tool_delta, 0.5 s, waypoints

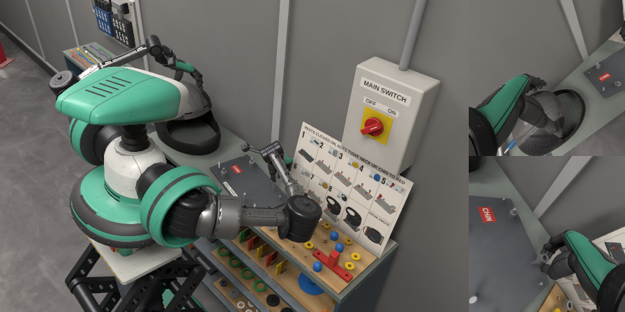R 149 1011 1150, 0 100 -1, 42 0 91, 14, tips 14 32 124, 24 62 126, 6 60 125, -10 43 57, -21 42 52. L -185 784 1400, -1 100 0, -86 -1 -51, 96, tips 15 12 123, 21 -106 124, 4 -106 125, -13 -107 122, -28 -104 102. Base. Camera 1095, 0 62 78, 100 0 0

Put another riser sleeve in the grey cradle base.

R500500511500500500486t501505500i499497499m499498499r500500499l500500500 L500500500 B500500500
